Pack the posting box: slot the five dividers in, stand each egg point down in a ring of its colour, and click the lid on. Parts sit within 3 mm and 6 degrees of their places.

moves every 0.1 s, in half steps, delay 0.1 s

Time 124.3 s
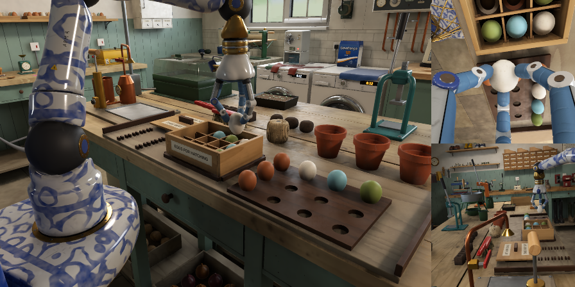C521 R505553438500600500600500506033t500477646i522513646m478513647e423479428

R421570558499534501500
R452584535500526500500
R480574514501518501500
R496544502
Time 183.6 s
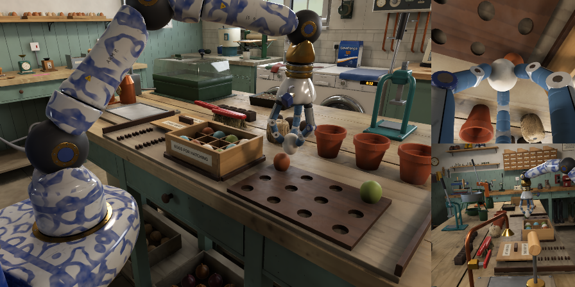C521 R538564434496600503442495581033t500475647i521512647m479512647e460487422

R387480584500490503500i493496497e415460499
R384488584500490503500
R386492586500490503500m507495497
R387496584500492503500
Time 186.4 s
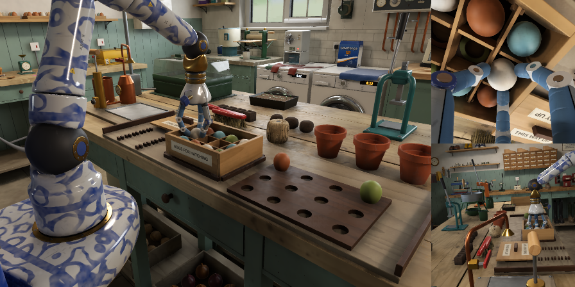C521 R482576475496600501430497571036t500473647i522512647m478513647e433478423

Ri502501500m499501500
hold
Ri502501500
Ri501502500m499501500
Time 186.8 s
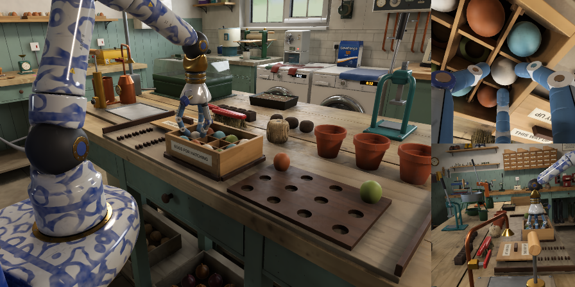C521 R482576474496600501430497571038t500472647i523513647m477513647e433478423

R500492500
R500478500
R500468500m499501500
R500466500i500499500
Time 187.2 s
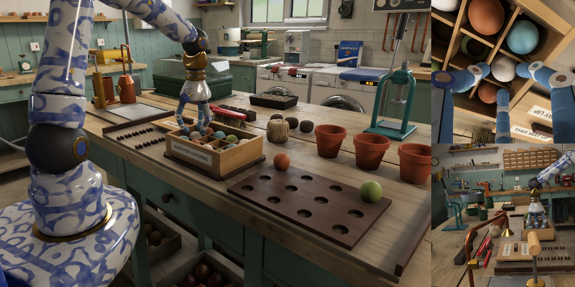C521 R482573475496600501430497571040t500472647i524514647m476514647e433477421

R500474500
Rt500501499m501500499
hold
hold
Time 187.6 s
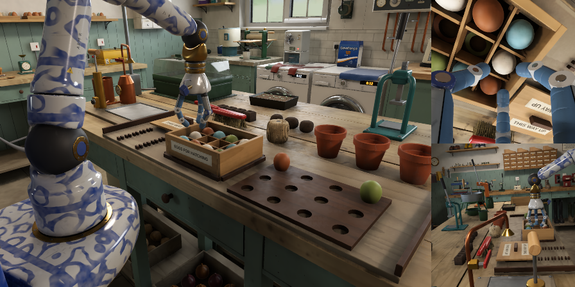C521 R482569475496600501430497571038t500473646i524513647m477514646e432477420

hold
R500480500
R500464500
R500472500
hold
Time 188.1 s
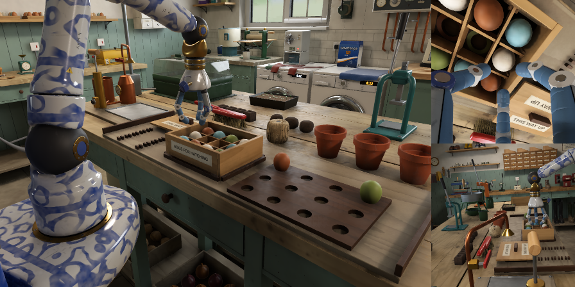C521 R482565474496600501430497571038t500473646i524513647m477514646e432476418

hold
hold
B500499500
B498493499
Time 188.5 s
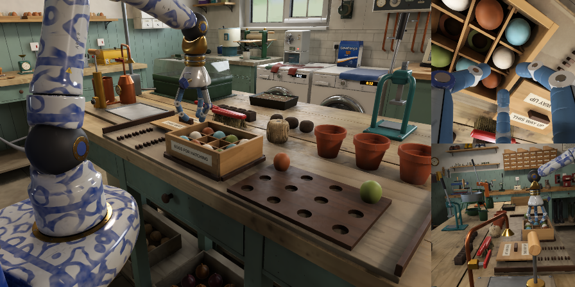C521 R482565475496600501430497571038t500473646i524513647m477514646e432476418

R500498500 B494482498
B491471496
B489466495
B490469496
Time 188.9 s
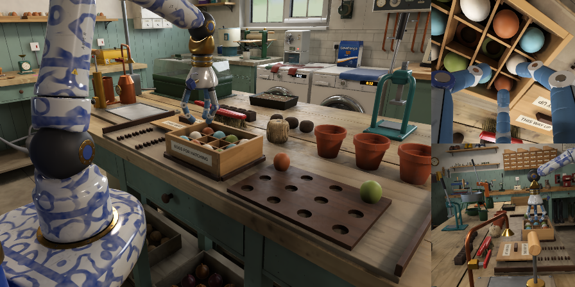C521 R491564466496600501431497572038t500473646i524513647m477514646e440476410

B493477497
hold
hold
hold
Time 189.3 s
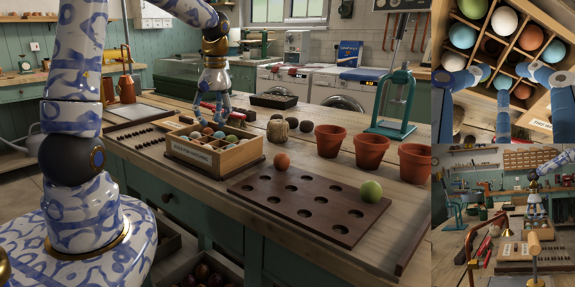C521 R496564462496600501431496572038t500473646i524513647m477514646e445476406

hold
hold
hold
hold
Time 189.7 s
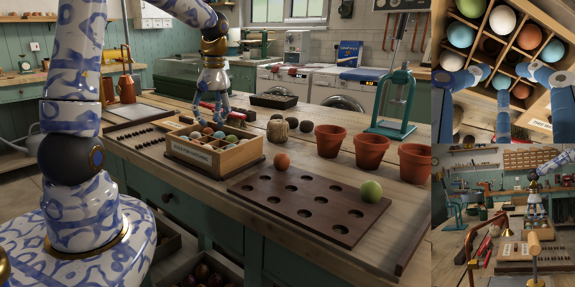C521 R495564462496600501431497572038t500473646i524513647m477514646e445476406

R524502481t500493500i505503500m494503500
R550504461t500490500i508505500m491505500
R578506441500498500500
R593506430
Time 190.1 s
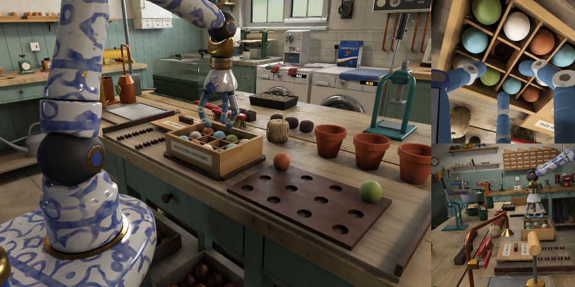C521 R504565455496600501431496572054t500464646i530517647m470518646e448477406

R599508422500498497500
R599508422498498496500
R599510422
R601510423498498499500
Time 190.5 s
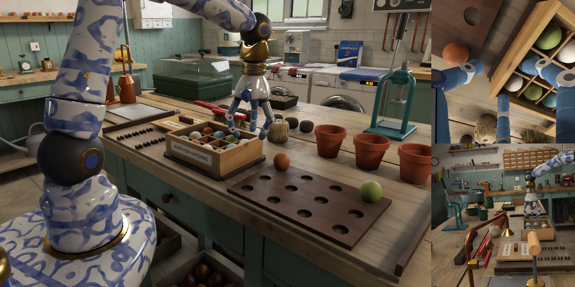C521 R525567439497600501429497571058t500463646i532518647m468519646e457480408

R601510423500498497500
R599510422500498497500e563530510
R598510424500498497500e567536508
R601510423498498496500
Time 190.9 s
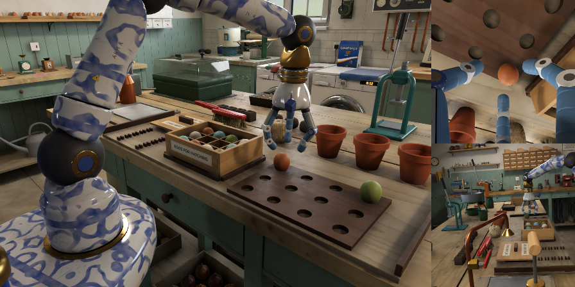C521 R546569424497600501428498570058t500463646i532518647m468519646e471486410

R599510422498498496500
R599510422500498497500
R600512425500498497500
R596514427500498497500
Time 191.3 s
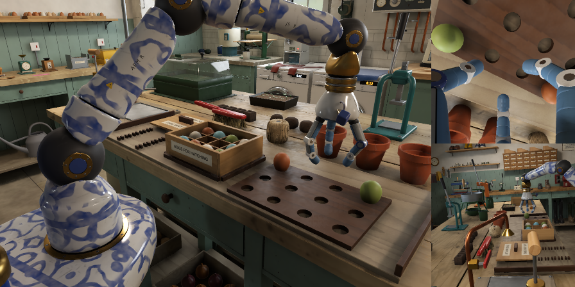C521 R568571408498600500427499568058t500463646i532518647m468519646e489497405

R579514439
R556512456
R530506478
hold
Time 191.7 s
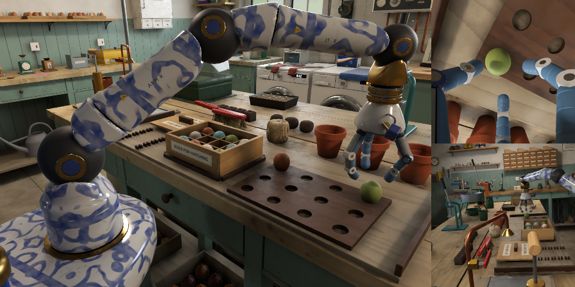C521 R580574398499600500427499568058t500463646i532518647m468519646e500507399

hold
hold
R501516498t500502500i498499500m502499500
R501532496t500504500i496498500m503498500
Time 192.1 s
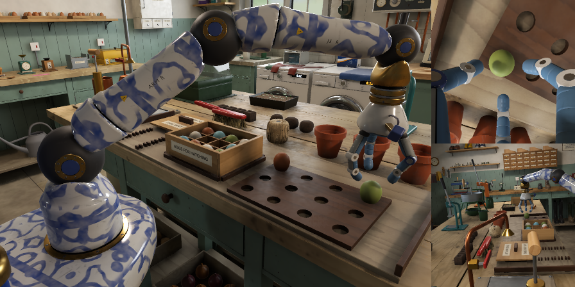C521 R580575398500600500427500568057t500464646i532518647m468519646e500507399

R501538496i496498500m503498500
R500532497t500504500i496498500m503498500
R500520500t500504500i496498500m503498500
Rt500504500i496498500m503498500
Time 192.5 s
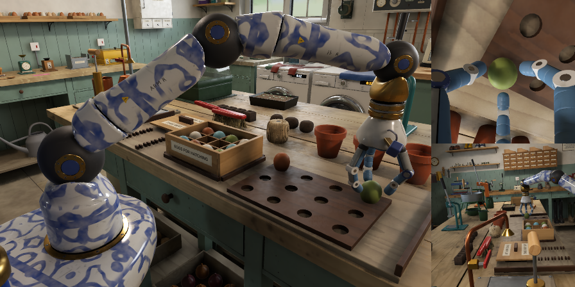C521 R580581397499600500427500568047t500469646i527516647m472516646e501508400

Rt500504500i496498500m503498500
Rt500504500i496497500m503498500
Rt500504500i496497500m503498500
Rt500499500i496497500m503498500
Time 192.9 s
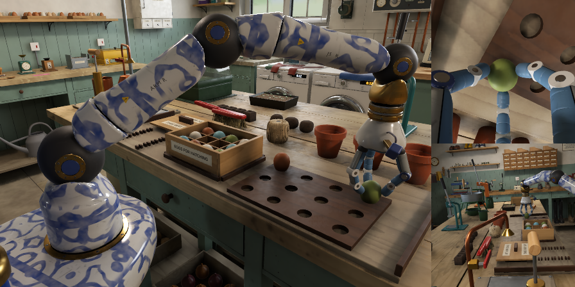C521 R581581397500600500427500568038t500473646i522513647m476514646e501508400

Ri496498500m503498500
Ri500501500m503498500
Rm503498500
Rt500502500i496498499m502499500
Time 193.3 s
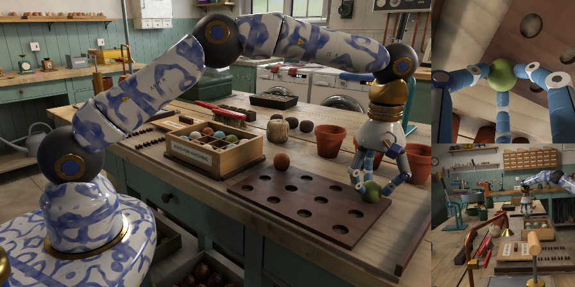C521 R580581397500600500427500568037t500471646i522513647m478512646e501508400

Rt500505499i492495497m505498498
Rt500503499i494496498m503499499
hold
Ri494497498m504498498
Rt500503499
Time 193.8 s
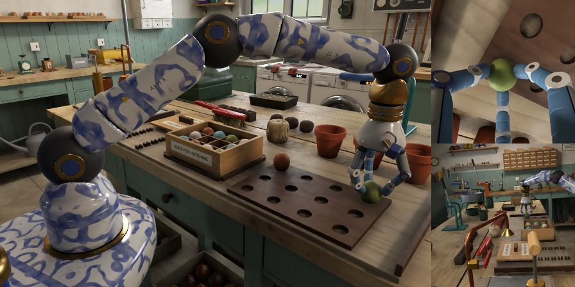C521 R580581397500600500427500568035t500472646i520512647m478512646e501508400

hold
hold
R499474502e493494505
R492448506i494496497e485484505
